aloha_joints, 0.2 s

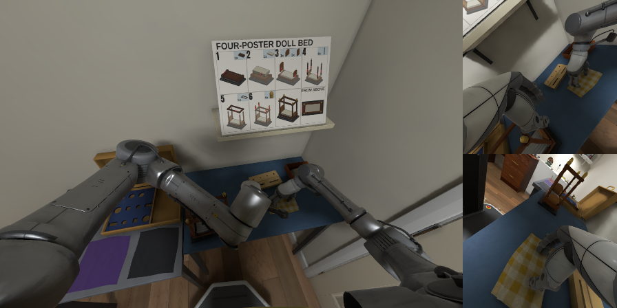R joints 17 39 -24 88 78 -79 -77, 523 -302 17, 0 -1 -100, -10 100 -1, 58, tips 13 14 134, 26 88 136, 7 88 135, -11 43 71. L joints 71 17 -96 129 27 -101 116, 415 -104 232, 0 0 -100, -98 20 0, 32, tips 15 -27 134, 25 -75 135, 7 -75 135, -11 -43 72. Torso joints 863. Base. Head -4 45. Camera 136 -8 784, 70 -5 -71, -7 -100 0
[1.237, 0.302, -1.681, 2.257, 0.475, -1.765, 2.028, 0.31, 0.015, -0.027, 0.134, 0.025, -0.075, 0.135, 0.007, -0.075, 0.135, -0.011, -0.043, 0.072, 0.305, 0.676, -0.420, 1.534, 1.356, -1.384, -1.345, 0.56, 0.013, 0.014, 0.134, 0.026, 0.088, 0.136, 0.007, 0.088, 0.135, -0.011, 0.043, 0.071, 0.863, 0.000, 0.000, 0.000, -0.069, 0.785]

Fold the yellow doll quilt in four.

[1.237, 0.302, -1.680, 2.255, 0.476, -1.764, 2.027, 0.31, 0.015, -0.027, 0.134, 0.025, -0.074, 0.135, 0.007, -0.075, 0.135, -0.011, -0.043, 0.071, 0.306, 0.674, -0.423, 1.525, 1.353, -1.381, -1.350, 0.53, 0.013, 0.017, 0.134, 0.026, 0.086, 0.136, 0.007, 0.088, 0.135, -0.011, 0.043, 0.071, 0.863, 0.000, 0.000, -0.001, -0.069, 0.784]
